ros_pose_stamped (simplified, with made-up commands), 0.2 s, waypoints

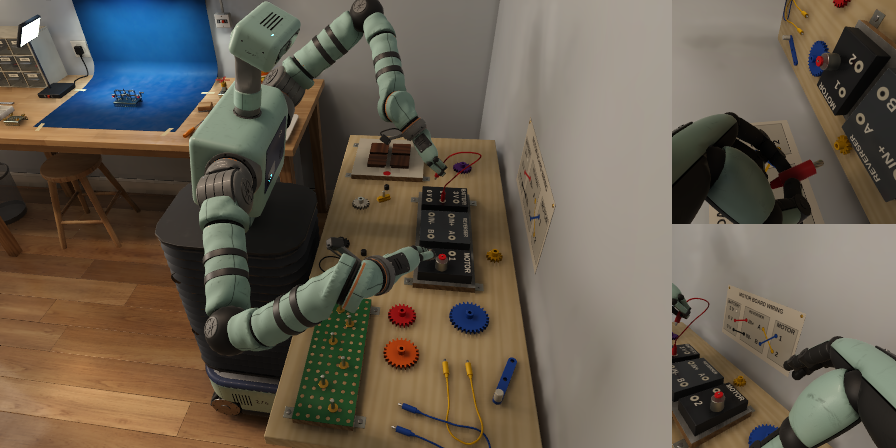R 471 -369 256, -2 62 -78, 88 39 28, 81, tips 13 -10 103, 18 89 104, 3 90 105. L 549 31 202, 58 21 -79, -35 94 -1, 2, tips 16 -28 90, 16 -46 92, 5 -38 53. Base. Camera 494 -1025 907, -17 75 -64, 98 17 -6
right_pose: {position: {x: 0.4715, y: -0.3686, z: 0.2560}, orientation: {x: -0.480, y: -0.813, z: -0.277, w: 0.178}}
right_gripper: {position: 0.0806}
right_thumb: {thumb_x: 0.0126, thumb_y: -0.0103, thumb_z: 0.1033}
right_index: {index_x: 0.0178, index_y: 0.0890, index_z: 0.1043}
right_middle: {middle_x: 0.0034, middle_y: 0.0896, middle_z: 0.1053}
left_pose: {position: {x: 0.5489, y: 0.0311, z: 0.2022}, orientation: {x: -0.170, y: 0.930, z: 0.054, w: 0.323}}
left_gripper: {position: 0.0018}
left_thumb: {thumb_x: 0.0162, thumb_y: -0.0276, thumb_z: 0.0904}
left_index: {index_x: 0.0161, index_y: -0.0462, index_z: 0.0919}
left_middle: {middle_x: 0.0055, middle_y: -0.0378, middle_z: 0.0528}
base: {forward: 0.0000, left: 0.0000, turn_left: 0.000}

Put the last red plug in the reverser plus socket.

right_pose: {position: {x: 0.4714, y: -0.3684, z: 0.2560}, orientation: {x: -0.479, y: -0.813, z: -0.278, w: 0.178}}
left_pose: {position: {x: 0.5740, y: 0.0384, z: 0.1787}, orientation: {x: -0.171, y: 0.907, z: 0.062, w: 0.379}}
left_gripper: {position: 0.0000}
left_thumb: {thumb_x: 0.0181, thumb_y: -0.0389, thumb_z: 0.0853}
left_index: {index_x: 0.0177, index_y: -0.0353, index_z: 0.0856}
left_middle: {middle_x: 0.0055, middle_y: -0.0378, middle_z: 0.0527}
